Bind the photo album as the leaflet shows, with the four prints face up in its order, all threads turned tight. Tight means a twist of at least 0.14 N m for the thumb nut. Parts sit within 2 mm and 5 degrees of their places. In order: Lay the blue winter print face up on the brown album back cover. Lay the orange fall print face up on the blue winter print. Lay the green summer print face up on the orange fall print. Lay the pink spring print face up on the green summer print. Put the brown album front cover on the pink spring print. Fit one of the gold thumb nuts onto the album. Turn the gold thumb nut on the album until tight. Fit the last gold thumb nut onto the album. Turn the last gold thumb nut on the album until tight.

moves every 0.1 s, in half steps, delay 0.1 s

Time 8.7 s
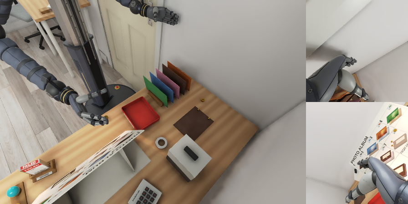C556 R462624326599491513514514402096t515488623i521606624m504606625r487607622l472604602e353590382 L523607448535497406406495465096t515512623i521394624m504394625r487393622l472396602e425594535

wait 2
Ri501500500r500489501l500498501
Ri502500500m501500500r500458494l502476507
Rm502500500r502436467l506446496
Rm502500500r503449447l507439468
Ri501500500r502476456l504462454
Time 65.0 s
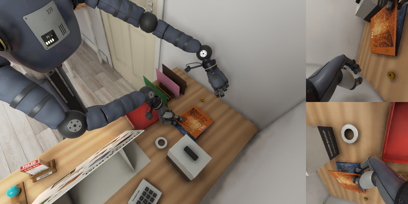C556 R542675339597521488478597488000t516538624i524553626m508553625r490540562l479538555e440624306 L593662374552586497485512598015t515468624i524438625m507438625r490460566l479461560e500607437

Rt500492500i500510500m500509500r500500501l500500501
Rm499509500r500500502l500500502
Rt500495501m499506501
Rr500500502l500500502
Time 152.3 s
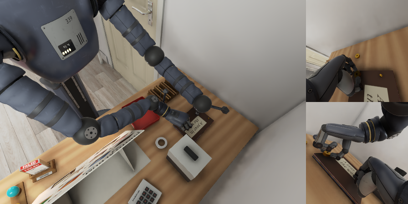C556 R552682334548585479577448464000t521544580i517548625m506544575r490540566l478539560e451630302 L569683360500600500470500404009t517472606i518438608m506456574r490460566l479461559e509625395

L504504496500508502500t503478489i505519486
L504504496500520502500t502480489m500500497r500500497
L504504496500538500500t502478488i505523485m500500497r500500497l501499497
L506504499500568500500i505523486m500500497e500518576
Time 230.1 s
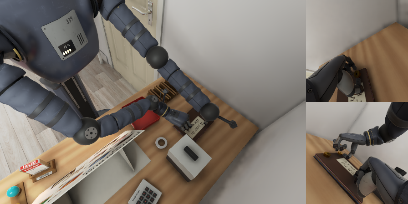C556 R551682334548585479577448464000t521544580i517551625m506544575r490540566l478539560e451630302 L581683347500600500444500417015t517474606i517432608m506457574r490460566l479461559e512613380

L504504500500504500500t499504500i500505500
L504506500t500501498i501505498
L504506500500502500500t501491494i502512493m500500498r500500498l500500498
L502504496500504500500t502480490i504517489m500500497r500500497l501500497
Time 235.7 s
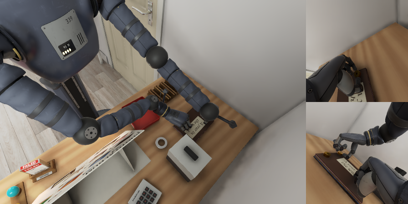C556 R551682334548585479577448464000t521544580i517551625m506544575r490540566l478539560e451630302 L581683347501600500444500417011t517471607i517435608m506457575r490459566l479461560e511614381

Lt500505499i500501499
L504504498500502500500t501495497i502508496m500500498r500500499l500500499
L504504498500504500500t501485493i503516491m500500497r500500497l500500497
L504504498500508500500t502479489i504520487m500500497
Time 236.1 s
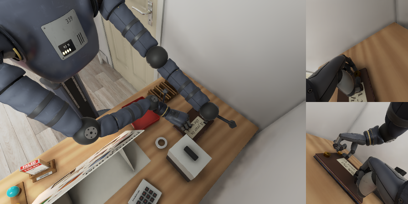C556 R551682334548585479577448464000t521544580i517551625m506544575r490540566l478539560e451630302 L581683347500600500442500418009t517471606i518437607m506457574r490459566l479461559e511615381

L504504498500520500500t502480490m500500497r500500497l501500497
L504506498500538500500t502478488i505523486m500500497r500500497l501499498e504534555
L506506499500568500500m500500497l501499498
L506506499500594502500i504523485m500500497r500500497l500500498
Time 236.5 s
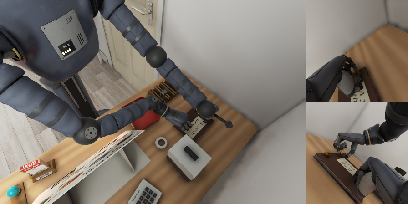C556 R551682334548585479577448464000t521544580i517551625m506544575r490540566l478539560e451630302 L581683347501600500426500433007t518469606i518437608m507457570r490460562l479460555e511622394

L506508501502606502500t503479488i505522485m500500497l500500498
L506508499500608500500t502480488i504521486m500500497r500500497l500500498
L504508498500608500500t502481489i504520487m500500497l500499498e518490600
L504508496500606502500t501482490m500500497r500499498
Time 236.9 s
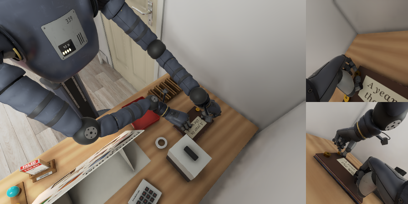C556 R551682334548585479577448464000t521544580i517551625m506544575r490540566l478539560e451630302 L582683347500600500400500504007t518469606i518437609m507456566r490460559l479460553e513625418

L504508496500598502500t501483490i503519488m500499498l500499499
L502508496498588502500r500499499l500499499
L502508496498580502500t501484491m500499499r499499499
L500508496500574502500
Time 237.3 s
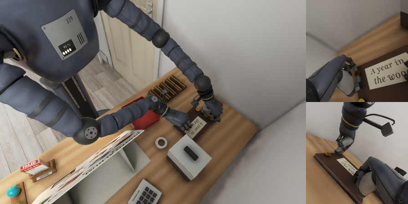C556 R551682334548585479577448464000t521544580i517551625m506544575r490540566l478539560e451630302 L582683347500600500426500568007t518469606i520437608m507456563r490459557l478458551e519618426

L502508496500568500500i502518489r499499499e522472486
L502508498500568500500
L502508498500570502500
L504508498500570502500
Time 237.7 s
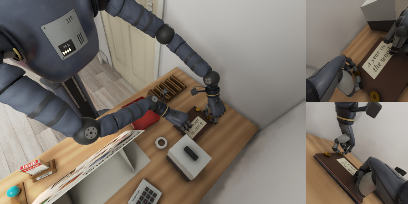C556 R551682334548585479577448464000t521544580i517551625m506544575r490540566l478539560e451630302 L582683347501600500470500595008t518469606i518437608m507455563r490458556l478458551e523613420

L502506498500564500500
L502506498500540500500
L502506498
hold
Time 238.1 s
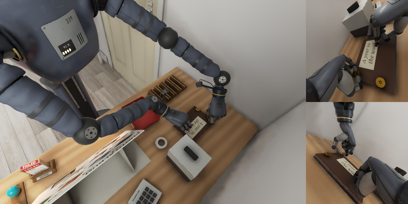C556 R551682334548585479577448464000t521544580i517551625m506544575r490540566l478539560e451630302 L582683346501600500506500600008t518469606i518438608m507455563r490458556l478458551e524610409

hold
Lt501489495i503513493
L502506498500498502500t500497498i501504498
L502506498500492502500t500501500i500499500
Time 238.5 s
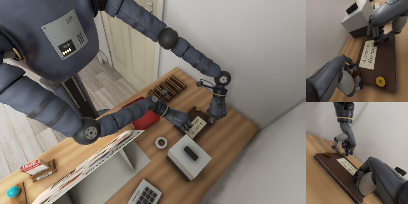C556 R551682334548585479577448464000t521544580i517551625m506544575r490540566l478539560e451630302 L582683346500600500506500600008t518469606i518438608m507455563r490458556l478458551e524610408

L502506500502482500500t500503500i499498500
L502508500502462500500t500504501i499496500
L504506500500444500500t500505501i499495500m500500501r500500501
L504504500500436500500t499504500i499495500m500501505r500501504l500500503
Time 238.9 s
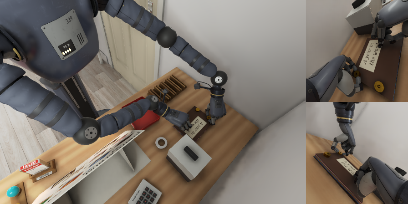C556 R551682334548585479577448464000t521544580i517551625m506544575r490540566l478539560e451630302 L582684347500600501486499599012t518472607i517435608m507455563r490458556l478458551e523612415

L504502500500434500500i500497499m500501506l501502505
L502504498498432502500i500499499m500500506r500501507l500501503
L502504498498432502500m500500506l501502505
L502504498500432500500m500500505r500501505
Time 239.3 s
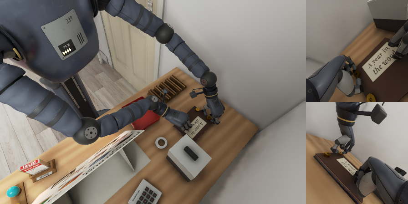C556 R551682334548585479577448464000t521544580i517551625m506544575r490540566l478539560e451630302 L582683347500600500441500581017t517476606i517431608m507456569r490459562l478460555e521614426

L504504498500430500500r500500502
L504504498500418500500m500500502r500500501l500500502
L506504499500404500500
L504504498502398500500
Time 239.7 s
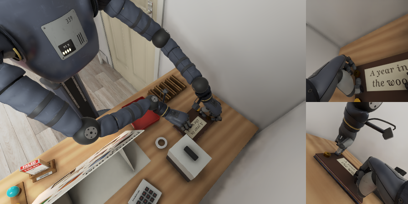C556 R551682334548585479577448464000t521544580i517551625m506544575r490540566l478539560e451630302 L582683347500600500407500536017t517476606i517431608m507456574r490460566l479461559e517620424

L502506498502396500500
L502504498502396500500
L502504498502398500500
L502504498502410502500
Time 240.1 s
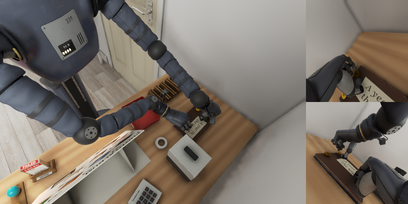C556 R551682334548585479577448464000t521544580i517551625m506544575r490540566l478539560e451630302 L582683347501600499408500461017t517476606i517431608m507456574r490460566l478461560e512624406

L502504496502424502500
L502504496502434502500
L500504498502458500500
L500504498502484500500
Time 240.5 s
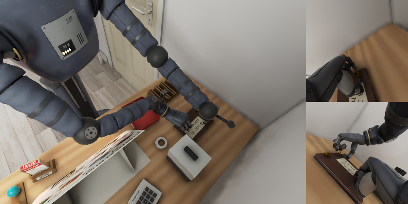C556 R551682334548585479577448464000t521544580i517551625m506544575r490540566l478539560e451630302 L581683347501600500443500418017t517476606i517431608m507456574r490460566l478461560e512614381

hold
hold
L506504501t500497500i500502500
L504504500500502502500t500490500i501510500
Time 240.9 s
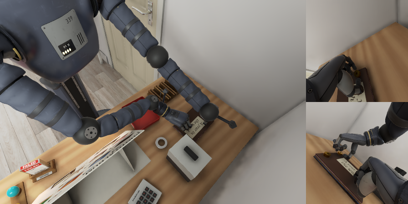C556 R551682334548585479577448464000t521544580i517551625m506544575r490540566l478539560e451630302 L581683347500600500444500417016t517475606i517431608m507456574r490460566l478461560e512613380

Lt501494498i501505498m500500499l501500499
Ri501494498 L504506498500504500500t500499500i500502500m499500500l501500500
Lt501500498i501504498
L504504498t501491496i502513495m500500498r500500498l500500498
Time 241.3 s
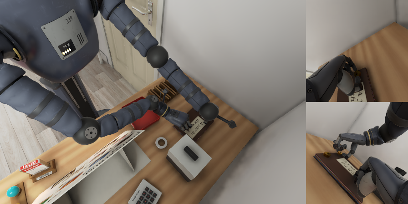C556 R551682334548585479577448464000t521544580i517551625m506544575r490540566l478539560e451630302 L581683347501600500442500418009t517470606i518436607m506456574r490460566l479461559e512614382

L504504498500504502500t502482491i504520489m500500497r500500497
L504504498500508502500t502480490i504520488m500500497l501500497
L504506498500520500500t502478488i505522486m500500497r500500497l501500497e505520535
L504506498500538500500i505523486m500500497r500500497
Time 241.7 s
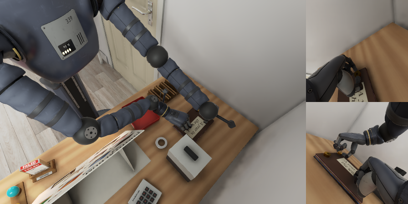C556 R551682334548585479577448464000t521544580i517551625m506544575r490540566l478539560e451630302 L581683347500600500439500421007t518469606i518438608m506456571r490460563l479461557e512615383

L506506499500568500500m500500497l500500498
Ri501493497 L506508499500594502500t502479488i505522486m500500497r500499497l500500498
Ri501493497 L506508499500606502500t502480488m500500497l500500498
L504508498500608500500t501481489i504520487m500500497r500499497l500499498e513504612
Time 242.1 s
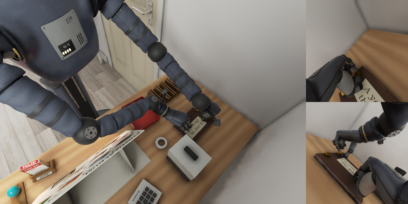C556 R551682334548585479577448464000t521544580i517551625m506544575r490540566l478539560e451630302 L582683347500600500403500474007t518469607i518438608m506456566r490459559l479460554e513624407

L504508498500608500500t501482490i504519488m500500497l500499498e520488601
L504508496500606502500t501483491m500499498r500499498e522476581
L502508496500596502500t501484491i503518489m500499498l500499499e522470557
L502508496500586500500r500499499l500499499
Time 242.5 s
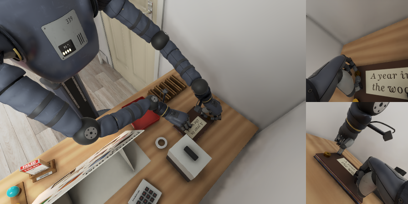C556 R551682334548585479577448464000t521544580i517551625m506544575r490540566l478539560e451630302 L582683347500600500409500541007t518469607i518438608m506456564r490458557l478459552e516622422

L502508498500578502500t501485491r500499499
L502508498500572502500t501485492
L502508498500566502500i503517490
L502508498500566500500
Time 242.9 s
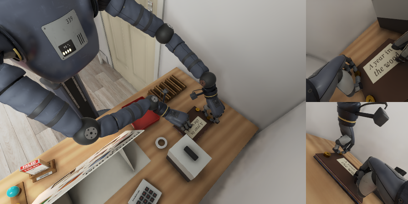C556 R551682334548585479577448464000t521544580i517551625m506544575r490540566l478539560e451630302 L582683347500600501445499584008t518469607i518438608m506455563r490457556l478459551e521615426

L502508498500568500500
L502508498500570502500
L500508498500570502500
L500508498500546502500
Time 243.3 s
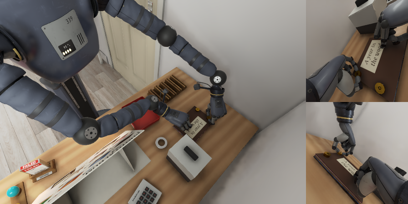C556 R551682334548585479577448464000t521544580i517551625m506544575r490540566l478539560e451630302 L583683346501600500499500600007t517469607i521438608m506455563r490457556l478459551e524611412

L500508498500518502500
hold
L500508500
hold
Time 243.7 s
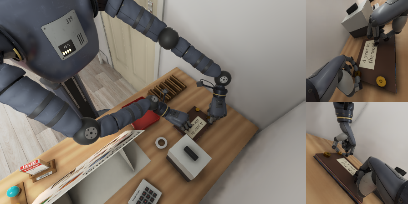C556 R551682334548585479577448464000t521544580i517551625m506544575r490540566l478539560e451630302 L583683346501600499507501600007t517469607i521438608m506455563r490457556l478459551e524609408

Lt502488494i499515492
Lt501495498i499506497
Ri501494498 L502508500502496500500t500501500i501500500
L504508500502490500500t500502500i503498500
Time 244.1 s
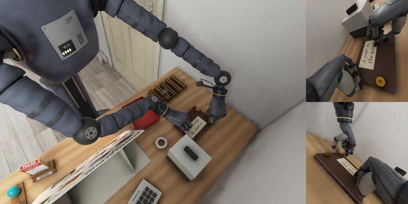C556 R551682334548585479577448464000t521544580i517551625m506544575r490540566l478539560e451630302 L582683346501600500507500600008t517469607i518438609m506455563r490457556l478459551e524610408

L502508500502484502500t499504501i501497500
L504508500500466502500t500505500i501496500e495510548
L506504501500446500500t500505500i499494499m500501505r500502503l501502502
L502504500500436500500t500502499i498496499m500501506r500502506l501502505
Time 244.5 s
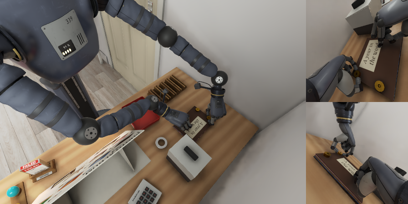C556 R551682334548585479577448464000t521544580i517551625m506544575r490540566l478539560e451630302 L582684347500600501487499599014t517474607i521434609m506455563r490457556l478459551e524611414

L502504498500436500500m500500507r500502506l500501504
L502504498500436502500i498500500m500500506r500500503l500501503e488510535
L502502498498434502500i498500500m500500505r500500502l500500502
L502504498498434500500r500500502
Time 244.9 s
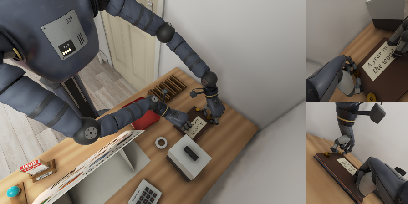C556 R551682334548585479577448464000t521544580i517551625m506544575r490540566l478539560e451630302 L582684347500600501443499582016t517475606i518431608m506456571r490460562l478461556e522613426

L504504498500434500500m500500502l500500502
L504504498502424500500r500500502
Ri501493497 L504504498500408500500r500500502l500500502
L504504498500398500500l501500502
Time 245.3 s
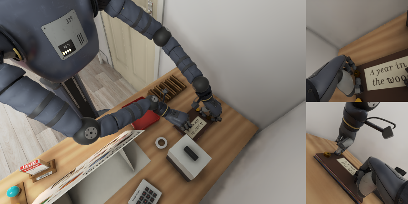C556 R551682334548585479577448464000t521544580i517551625m506544575r490540566l478539560e451630302 L581683347500600500409500541016t517475606i517431608m506456574r490460564l478461558e518618425

L504504498502396500500e484518416
L504506498502396500500
L504504498502398500500
L500506498502408502500
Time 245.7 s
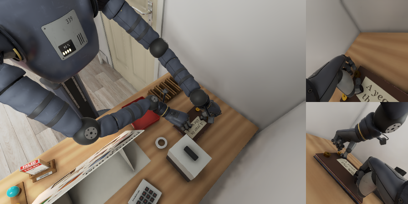C556 R551682334548585479577448464000t521544580i517551625m506544575r490540566l478539560e451630302 L582683347501600499410500457016t517475606i517431608m506456574r490460566l479461560e514623403

L502504498502420502500
L502504498502430502500
L502504498502448500500
L500504498502476500500
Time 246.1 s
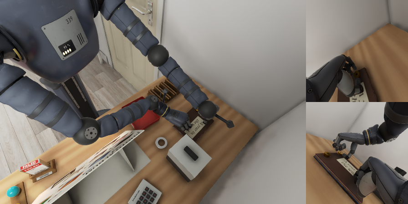C556 R551682334548585479577448464000t521544580i517551625m506544575r490540566l478539560e451630302 L581683347501600499442500418016t517475606i517431608m506456574r490460566l479461560e513614383

hold
hold
hold
Lt501492500i501508500
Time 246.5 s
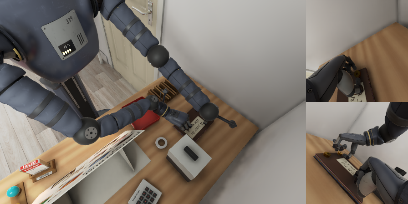C556 R551682334548585479577448464000t521544580i517551625m506544575r490540566l478539560e451630302 L581683347501600500444500417016t517475606i517431608m506456574r490460566l479461560e513613382

L504506498500502502500t500495500i500503499
Lt501490497i502509496m500500498r500500498l500500498
Ri501494497 L504504498500502500500t500499500i500505500m500500501r500500501l500500501
L504504498502504500500t500504500i500500501m500500501l500500501
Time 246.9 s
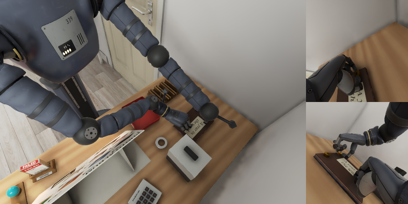C556 R551682334548585479577448464000t521544580i517551625m506544575r490540566l478539560e451630302 L581684347500600499443500418008t517469606i518436606m506456573r490460565l479461559e513613382

Lt501495497i501507497m500500499r499500500l500500499
L504506498500504502500t502485492i503515491m500500497r500500497
L504504498500508500500t502479490i504519488l501500497
L504504498500520500500t502481490m500500497r500500497l501499497
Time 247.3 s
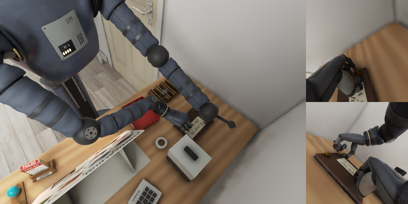C556 R551682334548585479577448464000t521544580i517551625m506544575r490540566l478539560e451630302 L581683347500600500441500419007t518469605i518437607m506457572r490460564l479461558e513614383

L506506499500536500500t503478488i505522487m500500497r500500497
L506506499500566502500t502478488m500500497r500500497l500500498e507536591
L508506499500594502500m500500497r500500497l500500498
L506506499500606500500m500500497r500500497l500500498
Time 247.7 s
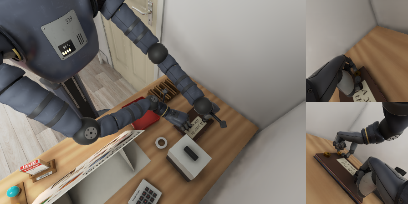C556 R551682334548585479577448464000t521544580i517551625m506544575r490540566l478539560e451630302 L581683347500600500415500447007t518469606i518437608m506457568r490460561l479460555e513620395

L506508499500608500500e513502614
L506508499500610502500t502480488i505520487m500500497r500499498l500499498e518484598
L504508496500608502500t501481489e520474580
L504508496500596502500i504519488m500499498r499499498l500499498e523468555
